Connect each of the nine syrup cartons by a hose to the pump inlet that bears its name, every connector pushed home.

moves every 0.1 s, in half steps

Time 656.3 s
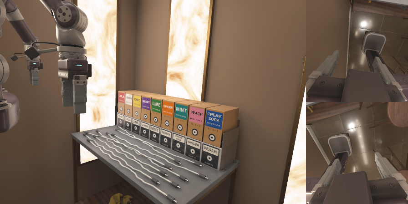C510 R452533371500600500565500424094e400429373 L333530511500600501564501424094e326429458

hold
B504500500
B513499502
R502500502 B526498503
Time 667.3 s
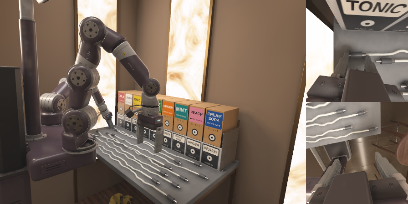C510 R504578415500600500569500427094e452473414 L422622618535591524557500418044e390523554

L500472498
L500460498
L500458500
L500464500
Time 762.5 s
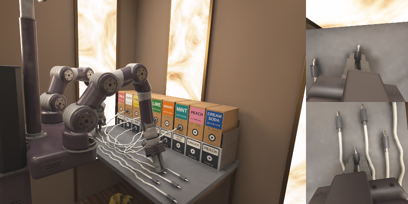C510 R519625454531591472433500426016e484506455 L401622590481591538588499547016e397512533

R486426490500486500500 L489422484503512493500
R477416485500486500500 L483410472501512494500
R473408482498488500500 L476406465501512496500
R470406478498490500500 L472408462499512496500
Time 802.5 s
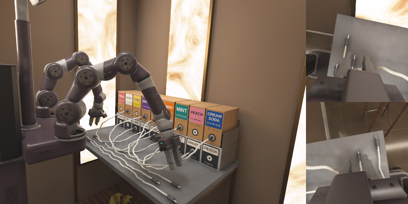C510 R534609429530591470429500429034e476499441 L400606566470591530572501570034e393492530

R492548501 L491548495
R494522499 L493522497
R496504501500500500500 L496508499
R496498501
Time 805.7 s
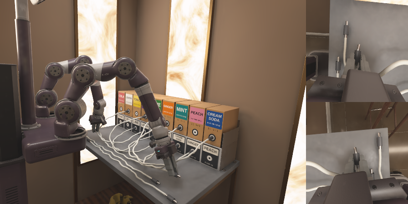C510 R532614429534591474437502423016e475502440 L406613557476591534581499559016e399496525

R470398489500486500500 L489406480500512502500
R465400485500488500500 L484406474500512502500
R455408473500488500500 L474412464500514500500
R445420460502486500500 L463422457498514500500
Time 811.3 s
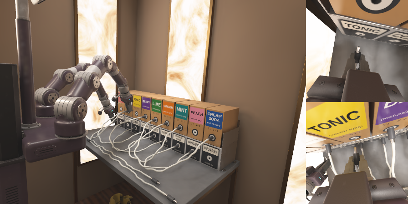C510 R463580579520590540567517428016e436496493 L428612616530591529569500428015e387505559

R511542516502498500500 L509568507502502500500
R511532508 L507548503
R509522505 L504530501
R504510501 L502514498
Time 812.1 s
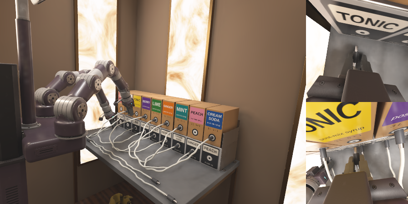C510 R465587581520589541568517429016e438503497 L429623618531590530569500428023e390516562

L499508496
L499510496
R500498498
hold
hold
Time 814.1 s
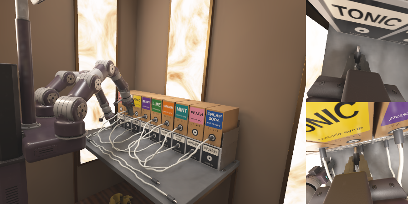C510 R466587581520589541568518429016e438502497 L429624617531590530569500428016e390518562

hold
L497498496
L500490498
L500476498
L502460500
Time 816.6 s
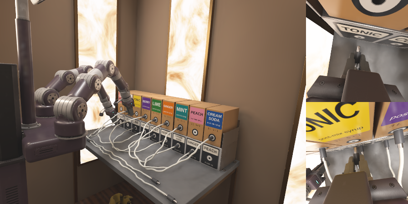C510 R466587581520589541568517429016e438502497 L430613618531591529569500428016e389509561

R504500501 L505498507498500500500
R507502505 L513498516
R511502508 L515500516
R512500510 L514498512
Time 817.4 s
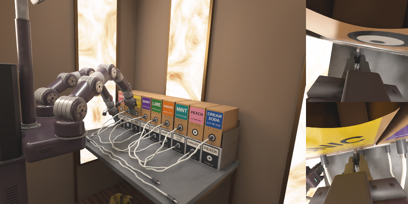C510 R469588585519589541568518429016e440507500 L434614623530591528569499428016e391514563

R523496519 L521496519502500500500
R528496524 L526498524
R528496524 L526498524
R528498526 L527498526
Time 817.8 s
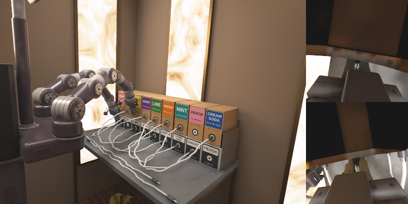C510 R471588586518590539568517429016e442513502 L436614625529592527569499428016e393517564

R526498524 L526498524
hold
R524498520
hold
R521498519 L522498521
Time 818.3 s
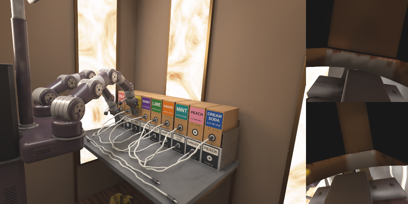C510 R472588587518590539568517429016e443514503 L436614625529592527569499428016e393518565

R516498514 L517498516
R511498508 L512498510
R504498501 L505498503
R499498494504500497518 L499498496504500497518
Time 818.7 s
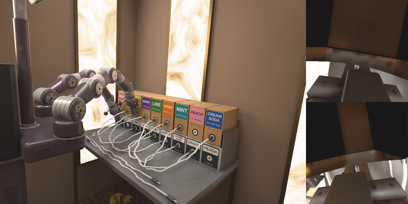C510 R472588587519590540568518429016e442511502 L436614625530591528569500428016e393516564

R499496494 L497496496
L497498494
R495494493
L495494495
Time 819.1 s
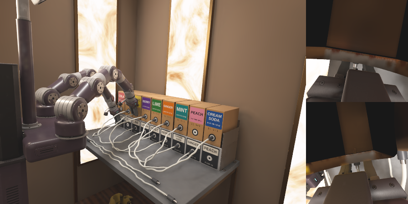C510 R472588587519589541568518429034e442509501 L436614625530591529569500428034e392515564

R495490493 L495490493
R494482487 L492484489
R487462472500502500500 L485472480500498500500
R482446454500506500500 L473462472500494500500
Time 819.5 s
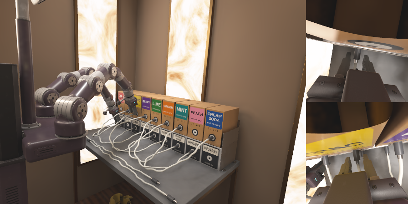C510 R470585585519589541568518429034e440504498 L435612623530591529569500428034e391511562

R484438436500510498500 L459454460500488500500
R489440421500516498500 L450456451500484502500
R503460406498524498500 L449460449500480502500
R518482396496530499500 L451470449498476502500
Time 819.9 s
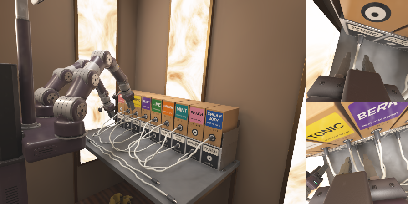C510 R467573572524589540562517424034e436490486 L426603615527591532576500434034e386499555

R529498390495534497500 L458482454497472505500
R534504387495536497500 L465490459495470507500
R534508383497536496500 L468496465495468507500
R533510381495536497500 L470496466497468505500
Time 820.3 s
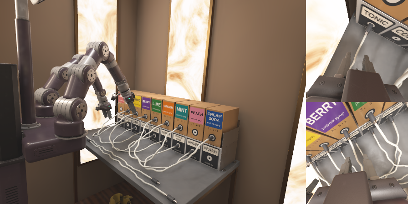C510 R474573547535589530540515410034e435481475 L417600606517592535588501453034e385492550

R533510381495536497500 L472496464500468502500e498488478
R533508381495538497500 L472496466504470499500
R534508383496538499500 L472498466506470499500
R531508381494536499500 L470496466506468499500
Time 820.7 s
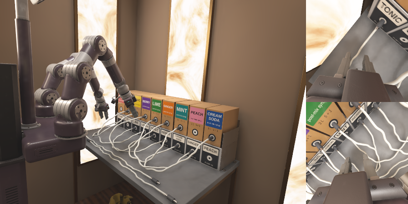C510 R481575523542589518516512402034e435477465 L411600599509592539596502474034e383491543

R531510381493536497500 L470496464504466501500
R531510381495538497500 L470498464502468502500
R534512383496538499500 L470498464500468502500
R534514383494536499500 L470498464500468500500
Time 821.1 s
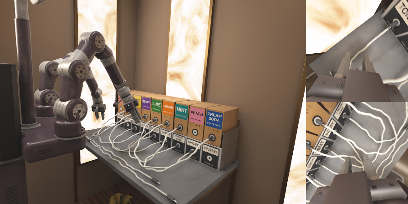C510 R488578499546589504491509401034e435475456 L405599592499591542600503497034e381491536

R534520387494534499500 L470498464500468502500
R535526389494534499500 L468498465500468502500
R537530391496534499500 L470498462498468502500
R537532391496532499500 L470498462498468502500e500490488
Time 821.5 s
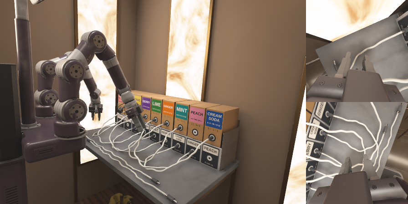C510 R494582480545589492471506405034e439476452 L400599586490591541599503517034e380490531

R537534391494532499500 L470498462500468502500e500490490
R537532391494532499500 L468498465500470502500
R537532391496534499500 L468498465500470502500
R535532393496532499500 L470500462498468500500
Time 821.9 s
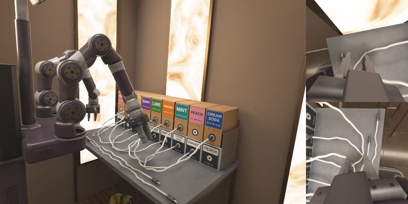C510 R503590455541588478448504415034e446480448 L393599578479591537591504541034e380489529

R532538398494532501500 L472512462498468500500
R530544408494530501500 L474526462498468502500
R525558431496524499500 L478544463500470502500
R517568457496518499500 L482556464500472502500
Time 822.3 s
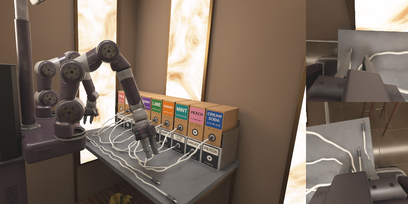C510 R509600437535588468432501427034e457487445 L387604570471591531579505561034e381492529

R509562478498512498500 L485550472500478500500
R505544491 L489534482498486500500
R502522498500502498500 L494514491
L497504496
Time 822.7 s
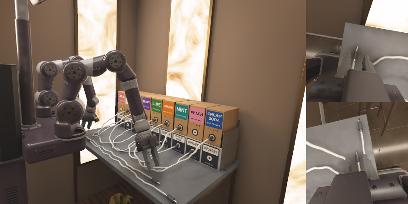C510 R511610434534588465428501431034e463496446 L386612566467591527572506569034e385497531

R498500498
R498500498500500500500
L498498498
hold
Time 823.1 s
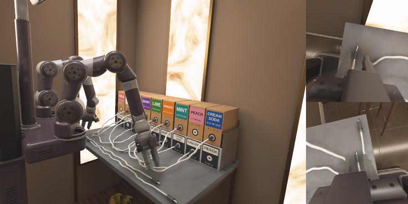C510 R510610434533588465428500431034e463496446 L385612566467591527572506569034e385497531

R498498500
R498498502
hold
hold
hold
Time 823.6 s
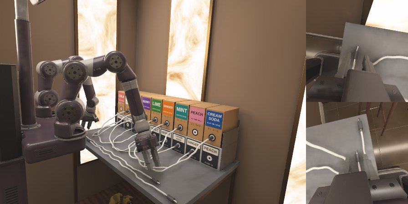C510 R510610434534588465428500431034e463496446 L385612566467591527572506569034e385497531

R498510498500500500495 L498506498
R500524498 L498516498502502500500
R502542500500498500500 L497526496502504500500
R502554502 L499532496500506498500
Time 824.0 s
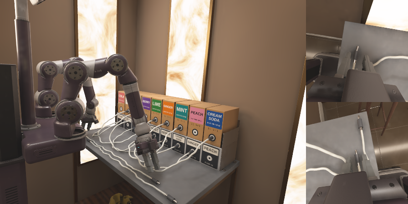C510 R511615434533588465428500431029e465500446 L385615566468590528573505568034e386500531

R500556500 L499534496
R500546500 L498532498500502500500
R498532500 L496528499
R498520500 L496522499
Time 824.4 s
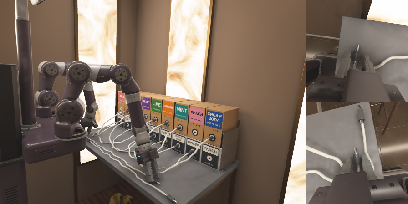C510 R511626434533588465428500431029e468509447 L385622565468590528574506567034e387505533

R498510500 L498514498
R498504498 L498508498
hold
hold
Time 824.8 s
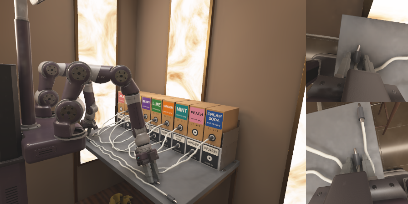C510 R511626434534587465428500430029e469510448 L385624565468590528574505567034e388507533

hold
R498506500500498500471 L500502498500500500466
hold
hold
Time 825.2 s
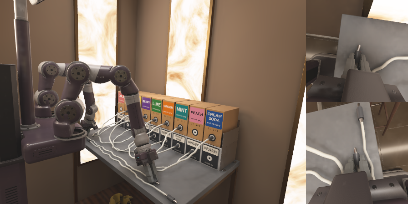C510 R510626434534587465429500430016e468510448 L385625565468591529574505567016e388507533

R504506499502500500500
R504500499 L500496500500502500500
R502490500502496500500 L500486500500504500500
R502468502502492498500 L502466500500508500500
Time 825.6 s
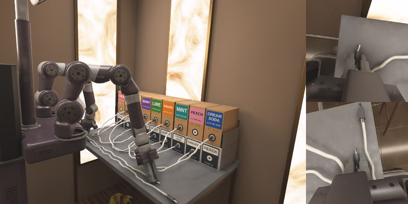C510 R511625434535588466430500429016e468510447 L385623565469590529575505565016e387506533

R497438505502486498500 L502444502500512500500
R491414508504482499500 L503424504500516500500
R488400512504480499500 L507412507500520500500
R489394518502480500500 L514404512500522500500
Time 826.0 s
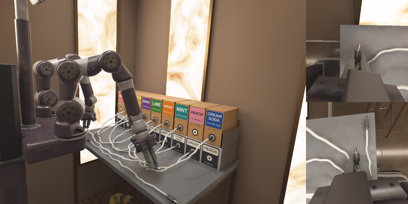C510 R510608437540588474440503420016e458496444 L387607566474591533583504555016e382495527

R492394528502478500500 L519404515500524500500
R495402541504476499500 L524410522500524500500
R498414561504474499500 L532420533500526500500
R502422577504474501500 L539428542500526500500
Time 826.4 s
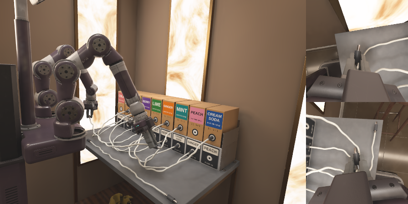C510 R509588447545588483455506411016e447481443 L393589571480591538592504539016e375483521

R506428588504472501500 L543434550500526500500
R507430594506472501500 L545436551500528498500
R505430594506470501500 L543436550500528498500
R501432595506470501500 L540438548502528498500
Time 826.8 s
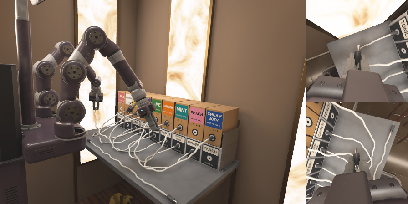C510 R511573466547588495474509404016e441473444 L402576582488591540598503520016e373478520

R495440596506472501500 L540444546502528498500
R483452598506472501500 L533456539502526498500
R468470600506474501500 L524474533500524500500
R454484603506474501500 L519488527500524500500
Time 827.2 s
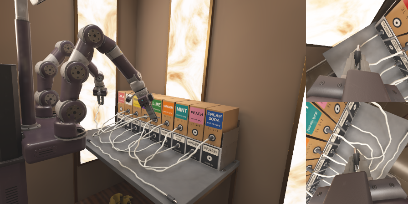C510 R507565486547588507492512401016e437471446 L408568590496591542600503502016e373477522

R446494602504474501500 L514496524500522498500
R442498603505474503500 L512498522502522498500
R438500603507476503500 L511500520502522498500
R438500603507476503500 L511500518500522498500
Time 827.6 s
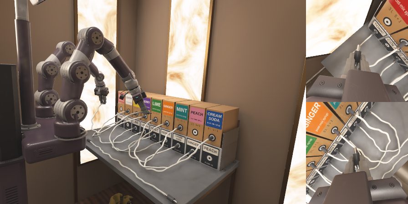C510 R497565505545588516507514401016e435472452 L411568594503590543599502488016e374477525

R437500601505476503500 L513500518500522498500
R440498603505474503500 L513498520500522500500
R440500603507474503500 L511498520500522500500
R440500603507476503500 L511500520500522498500
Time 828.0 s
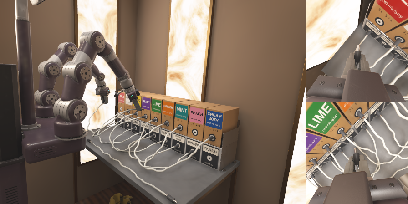C510 R483565529539588526525517405016e434474460 L414568599511591541595502470016e374478528

R437498601505476503500 L511500520500522498500
R435496602505474505500 L513500518500522498500
R437498601505474505500 L513498518500522498500
R438498603505474503500 L513498518500522500500
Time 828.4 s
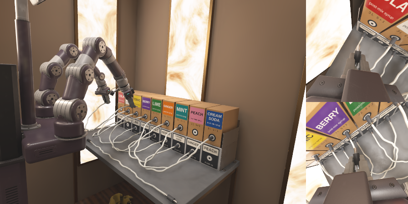C510 R470565550532588534541520411016e433478470 L417568604518591538589501455016e375479532

R437498601505476503500 L513498520500522500500
R437498599505476505500 L511500518500522498500
R437500599505474505500 L511500518500522498500
R441508597505476503500 L513500518500522500500
